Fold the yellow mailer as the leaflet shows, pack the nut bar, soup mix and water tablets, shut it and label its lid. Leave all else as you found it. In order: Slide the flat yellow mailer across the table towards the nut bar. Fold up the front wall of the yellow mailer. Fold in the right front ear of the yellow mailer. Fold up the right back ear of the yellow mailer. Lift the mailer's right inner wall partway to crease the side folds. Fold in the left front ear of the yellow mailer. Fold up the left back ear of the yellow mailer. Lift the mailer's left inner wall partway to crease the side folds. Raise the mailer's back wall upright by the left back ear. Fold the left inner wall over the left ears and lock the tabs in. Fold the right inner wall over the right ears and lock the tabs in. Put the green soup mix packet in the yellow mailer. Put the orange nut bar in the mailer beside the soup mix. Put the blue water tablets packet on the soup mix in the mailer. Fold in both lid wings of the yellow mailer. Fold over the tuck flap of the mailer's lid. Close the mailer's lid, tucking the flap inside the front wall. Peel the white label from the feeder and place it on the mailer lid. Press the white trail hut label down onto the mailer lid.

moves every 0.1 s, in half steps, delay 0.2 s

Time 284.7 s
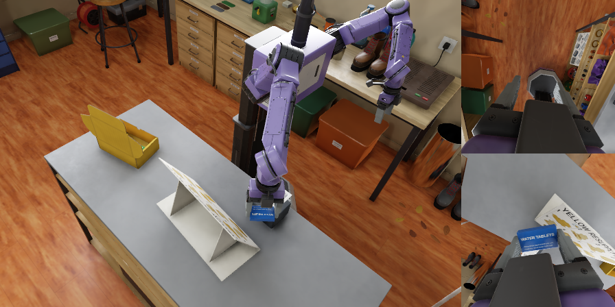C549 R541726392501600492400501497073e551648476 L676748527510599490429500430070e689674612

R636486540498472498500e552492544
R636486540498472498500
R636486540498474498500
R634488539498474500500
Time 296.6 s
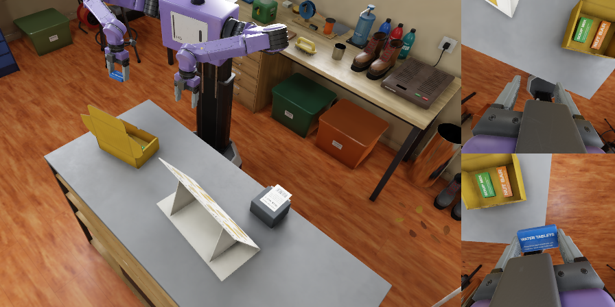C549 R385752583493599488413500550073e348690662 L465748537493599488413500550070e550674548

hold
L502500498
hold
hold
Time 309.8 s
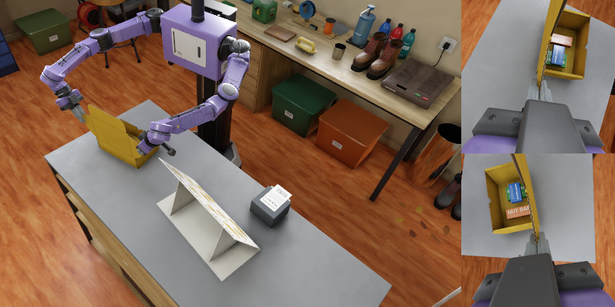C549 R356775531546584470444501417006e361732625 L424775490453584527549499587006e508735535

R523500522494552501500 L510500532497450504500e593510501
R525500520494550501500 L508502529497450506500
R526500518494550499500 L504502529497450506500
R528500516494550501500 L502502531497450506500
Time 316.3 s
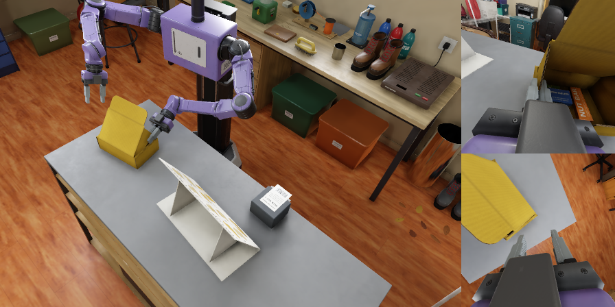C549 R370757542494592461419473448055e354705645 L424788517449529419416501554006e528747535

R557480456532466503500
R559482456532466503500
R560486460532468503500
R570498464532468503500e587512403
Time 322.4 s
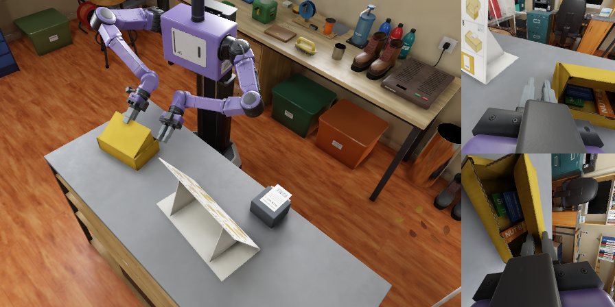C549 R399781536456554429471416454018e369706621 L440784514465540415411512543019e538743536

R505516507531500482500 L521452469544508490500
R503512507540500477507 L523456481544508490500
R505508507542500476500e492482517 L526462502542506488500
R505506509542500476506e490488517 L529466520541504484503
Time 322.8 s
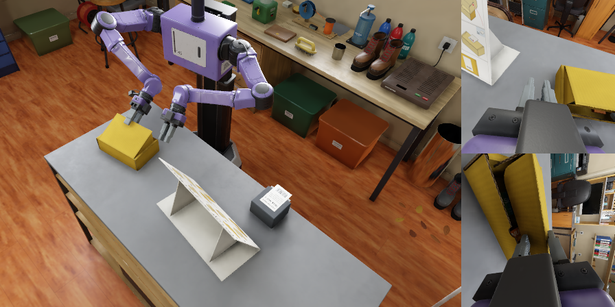C549 R400786538457557430471418451047e369708620 L444775507464564432414505550019e548731537

R506504511540500475500 L532474547539502479500
R506504513540500475503 L535480566540502477500
R506506513540500475500 L537484580540500477500e498474502
R508508513540500475503 L538484586540500475504e496476499
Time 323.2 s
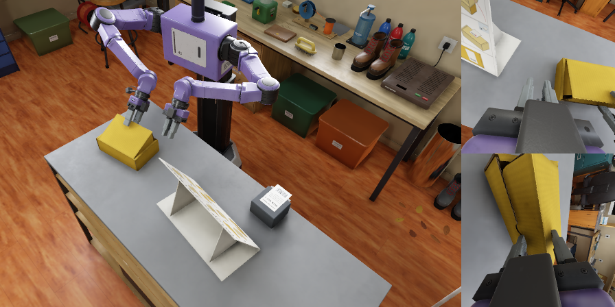C549 R401787539465575443461433436053e368706622 L449770509468579447415501553022e550727538

R508510513542500476500 L538484588538498475500e490474499
R508512511542500476500 L538484590538500475500e490474499
R506520513542500476500 L538488590538500475500
R506522511540500475500 L536486586538500475500
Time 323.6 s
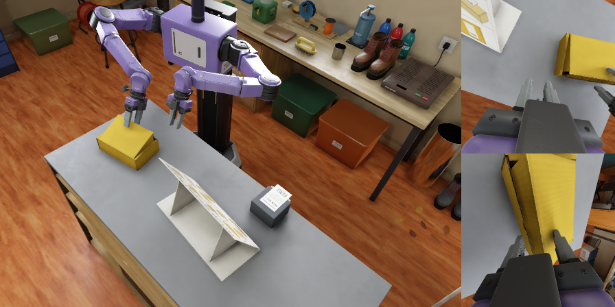C549 R402788541478591465453458422059e367707623 L456767524480593469415500553026e550721538

R505528509538500477500 L528490561527498482500
R503532507533500479500 L516494533516498488503
R501532504527500484500
R498524500520500489500 L502502502
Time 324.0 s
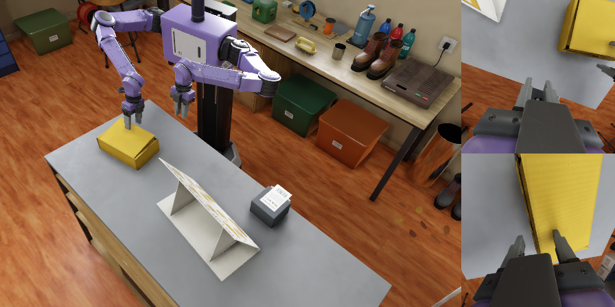C549 R404791543492599486449484416059e369711619 L461764537491599487415500553028e549717538

R484492488e505514491
R469456479506500499497e502496500
R458428494498500502500e485476522
R455420520491500505494
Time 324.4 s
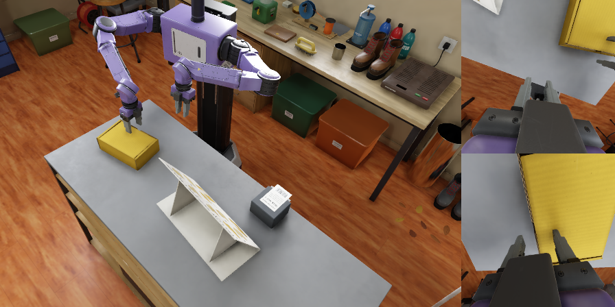C549 R403794543498600496448496415059e370714617 L461764538493599488415500553029e549717538

R459424559484500510495
R459428585480500513494
R463432602478502513494e439448616
R462432608478502513494e443458627
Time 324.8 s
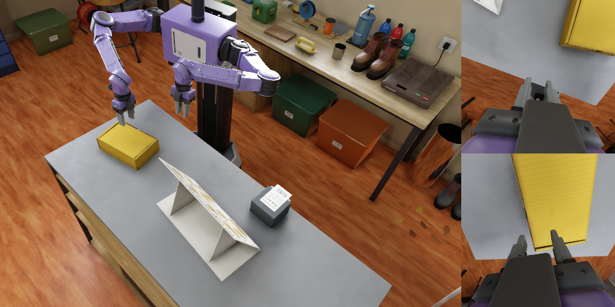C549 R396781546495600492449490415047e363706628 L461765538493599488415500553029e549717538

R464434608478502513494e451470632
R464434608480502515494e458480635
R466434608480500515494
R467438602482500514500
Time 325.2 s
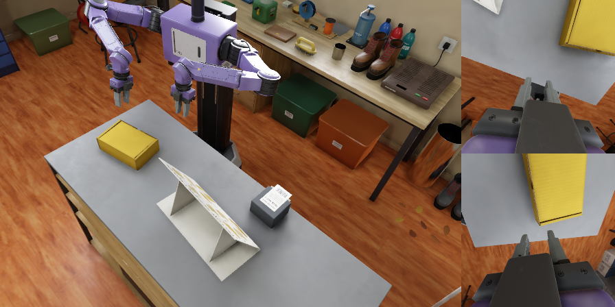C549 R389770563487597478449475418035e354700650 L461765538493599488415500553029e549717538

R477456574486500510500
R486476542493502505500
hold
R498498502
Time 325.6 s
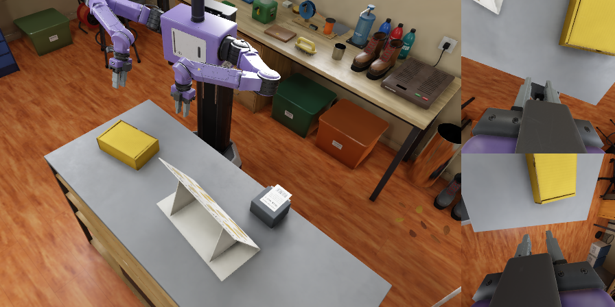C549 R385760579481593468452463421033e351701668 L461764538493599488415500553029e549717538

hold
hold
hold
hold
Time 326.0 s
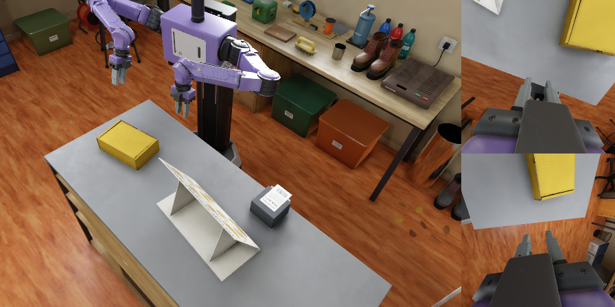C549 R384760579480593468451463421033e351701668 L461765537493599488415500553029e549717538

hold
B499500505
B498500514
B497500526
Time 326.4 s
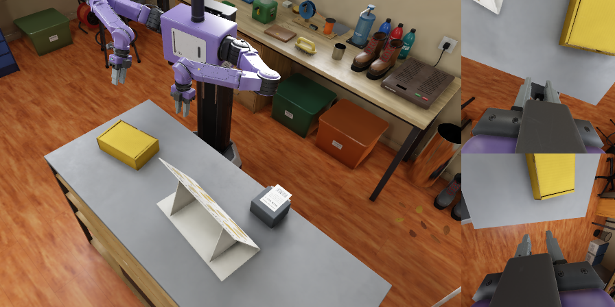C549 R384760580480593468451463421033e351701668 L461764538493599488415500553029e549717538

B495500537
R504500499 B494500548
L504500501 B492500557
R502498498 B492499565
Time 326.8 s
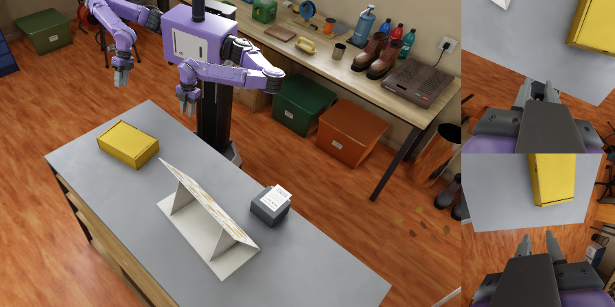C549 R391760574483593467457463418033e351701657 L471764538494599488411500546029e560717547

B490499571
R502498500500498500500 B490499577
R502500500 L502500500 B489499581
R502500500 B489499585
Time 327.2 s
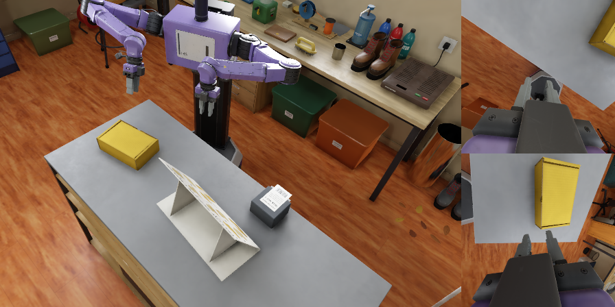C549 R409760562489593465473463411033e354700635 L494764541496599487404500529029e581717568

B488499587
B488499587
B488499586
B489499584
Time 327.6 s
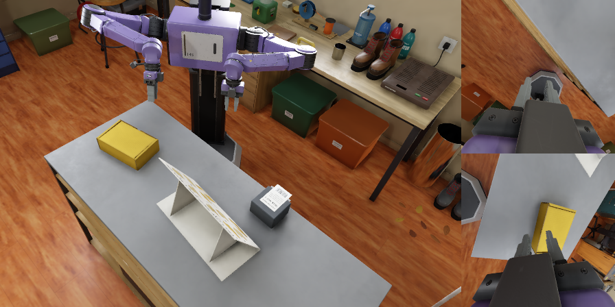C549 R434760551498593463496463407033e364700610 L522765552499599486400500505029e600717599

B490499580
B490499574
B491499566
B492499558
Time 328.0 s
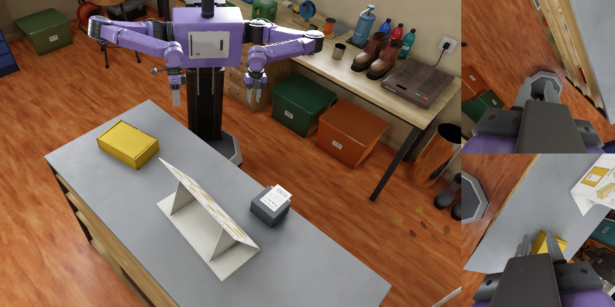C549 R461760548507593464517463409033e378700589 L546764569503599486402500482029e611717631

L498498500 B494500550
R498500500 B495500540
L498500498 B496500530
R496500499 L498500498 B497500519
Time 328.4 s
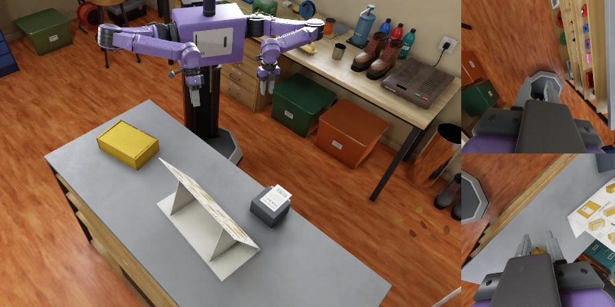C549 R479759549512593465531463413033e390700577 L560764583505599487406500467029e614717653

B499500510
R496500499 L496500497 B505500509
R498500498500502500500 L498500498 B513500519
B523500535
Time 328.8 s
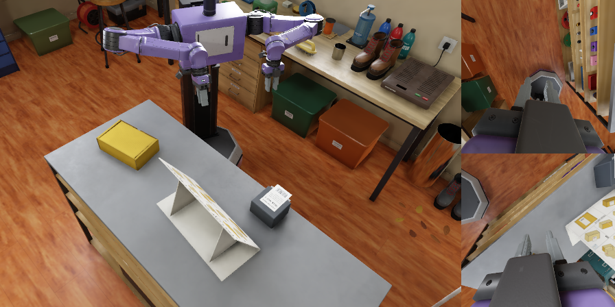C549 R484759550514593466535463414033e393700575 L563764587505599487407500462029e614717658

B532501549
R508502497 L508504499 B541502562
R506502499500498500500 B547503571
B551503577
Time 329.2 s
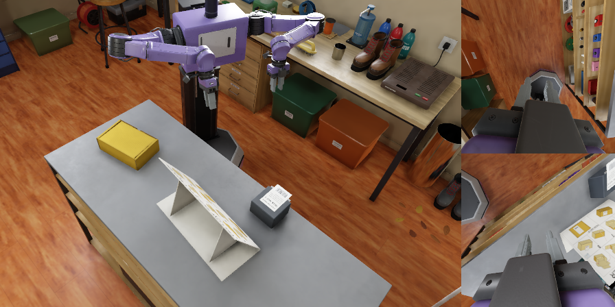C549 R500759542517593467543463418033e411700554 L575764587507599488412501453029e620717663

B554504580
B555504582
B553504580
R504500503 B549504573
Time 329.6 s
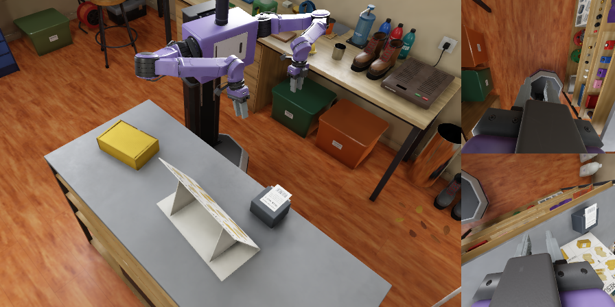C549 R537759530525593472560462429033e448701522 L600764591509599490424500435029e628717675

B544503566
R497498504 B538502555
B529502542
R494498499 L496498499 B520501529
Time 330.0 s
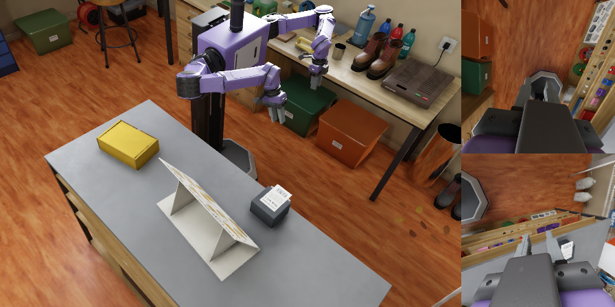C549 R570760527529593477572463441033e477700506 L621765598511599492437500423029e632717685

B509501514
R492496501 L494496499
hold
hold
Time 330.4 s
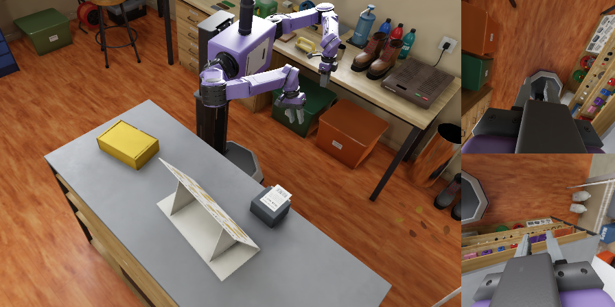C549 R586760527531593479577463448033e496700498 L631765603511599492444500417029e634717690

R500500500500502500500
R504502499
hold
hold
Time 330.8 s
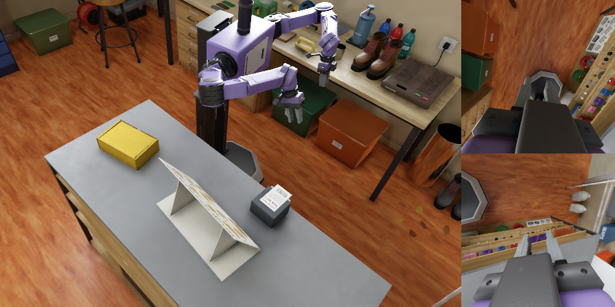C549 R585759527531593479577463448033e495700498 L630764603512599492444500417029e634717690

hold
hold
hold
R502504484494514499500 B500500500
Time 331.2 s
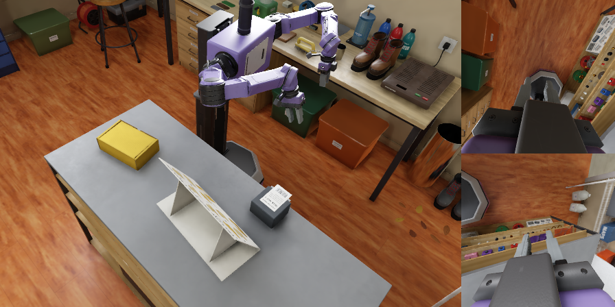C549 R585759527531593479576462447033e495700498 L630764603512599492444500417029e634717690

R503510468486528498500
R505514454480538497500
R505514450478542497500
R505514450478542499500
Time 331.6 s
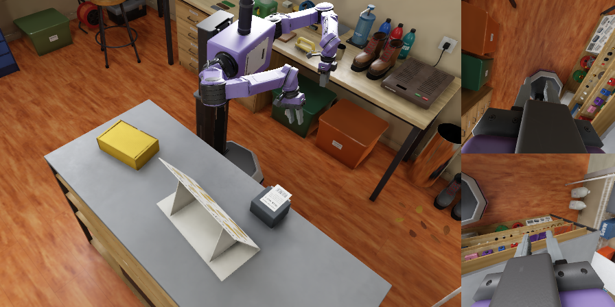C549 R585761525529592472571460443033e497698499 L630764603512599492444500417029e634717690

R503514450480542499500
R503514450478542499500e546478517
R503514452478542497500
R503514452478542497500
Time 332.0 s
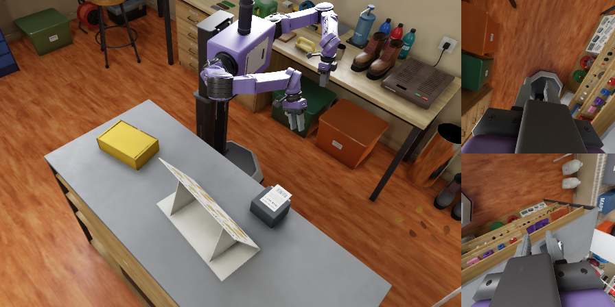C549 R586763516521587456556452433033e504694502 L630764603512599492444500417029e634717690

R503516454478542497500
R503514454478542497500
R501514454478542499500
R501512454480542499500e559488529
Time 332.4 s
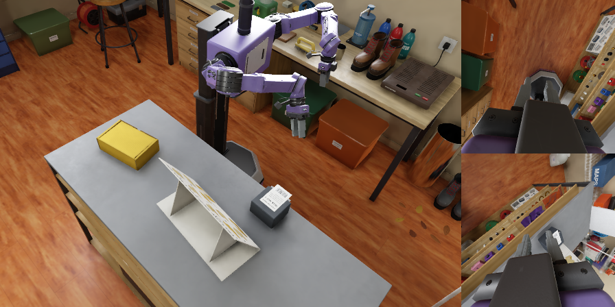C549 R587765508510580441538442428033e513690506 L630764603512599493444500417029e634717690

R501514454480542499500e559492529
R500514456480542497500e559498529
R500514456478542497500e560498531
R500512456478542497500e560502533
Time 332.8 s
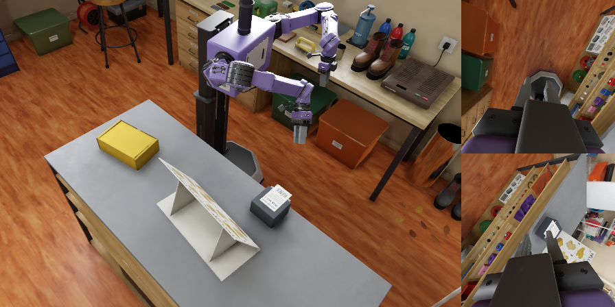C549 R587768500495573431520433428033e522688510 L630764603512599492444500417029e634717690

R500514458478542497500e560506533
R500514458478542499500e560512533
R500514458480544499500e560518531
R498514457480544499500e559524529
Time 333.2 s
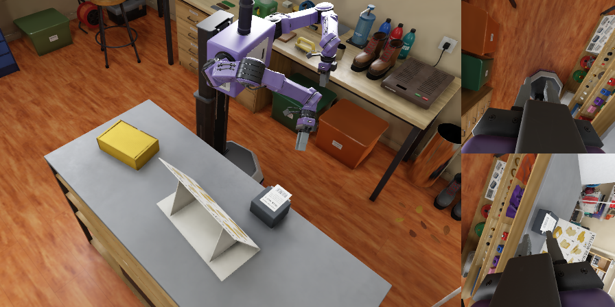C549 R587770494480565427504426433033e530689514 L630764603512599492444500417029e634717690

R498514457480542497500e555528528
R500514460478542497500e553534526
R500514460478542497500
R497514463478542499500
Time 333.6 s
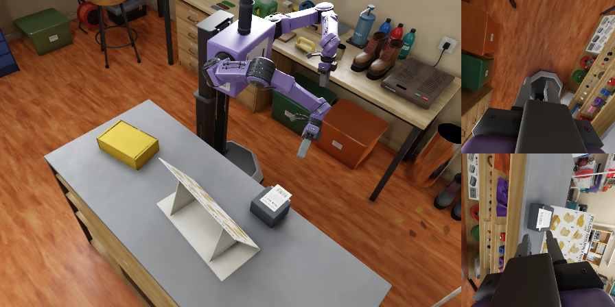C549 R586772486460555427486418445033e542694520 L630764603512599493444500417029e634717690

R495516463478540499500
R490522460477536503500
R484532455475528506500
R471546449471518516500
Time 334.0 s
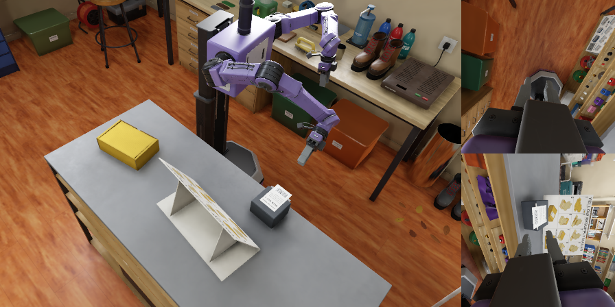C549 R586775480443547432474412461033e550701525 L630764603512599492444500417029e634717690

R461554448471508522500e526582500
R465544461477502519500
R477528477
R491508491495498505500
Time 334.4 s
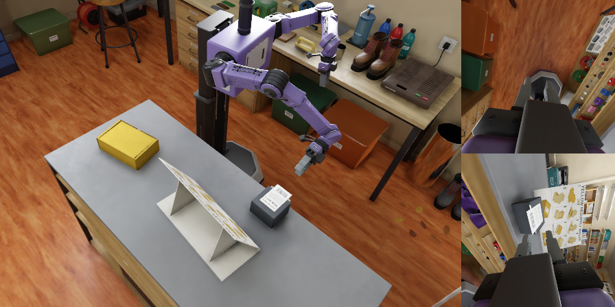C549 R581782471432531433478405478033e555714525 L630764603512599492444500417029e634717690

hold
hold
hold
hold
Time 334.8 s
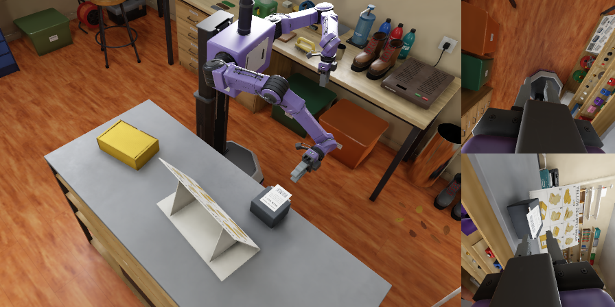C549 R579784469432526431482403482033e556716525 L630764603512599492444500417029e634717690

R488518488491500509497
R477532478481500518495
R466546467474500525500
R465544465474500525495
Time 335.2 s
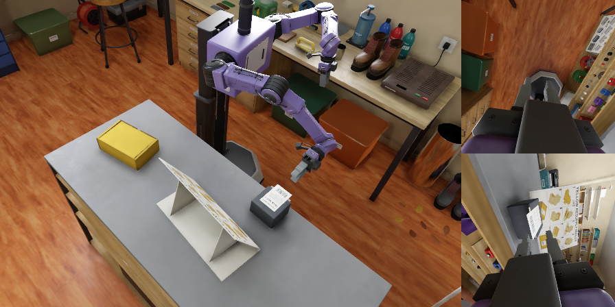C549 R579784469432525431483403482030e556716525 L630764603512599492444500417029e634717690

R466534467479500519500
R470520471486500512494
R472510472493500507500
R472506472495500505500e484508482
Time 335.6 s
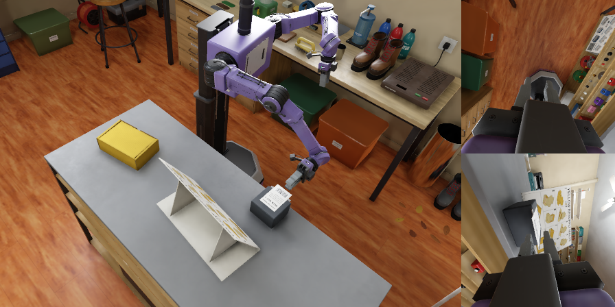C549 R574792464429506429496400496023e558730526 L630764602512599492444500417029e634717690

hold
R490502488
hold
R500498500500500500494
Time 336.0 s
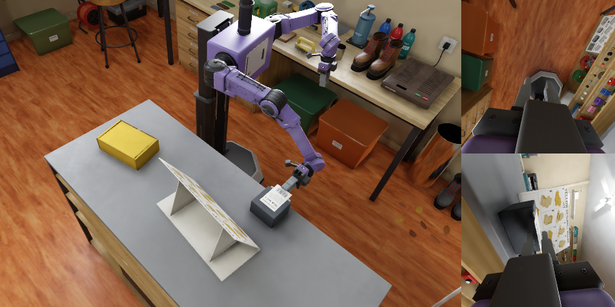C549 R569793459429500429500400500017e556733524 L630764603512599492444500417029e634718690

hold
hold
R500500500500500500497
hold
